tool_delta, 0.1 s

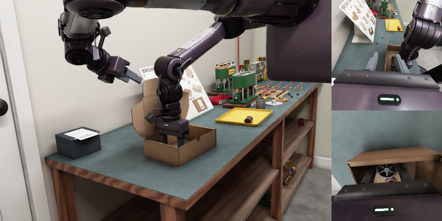R 1 380 938, 0 100 0, -75 0 66, 57. L -114 124 938, 56 50 67, 77 0 -64, 46. Base. Camera 397, -1 24 97, 100 6 0

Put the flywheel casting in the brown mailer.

R500500500500500500518 L500500500500500500500 B500500500
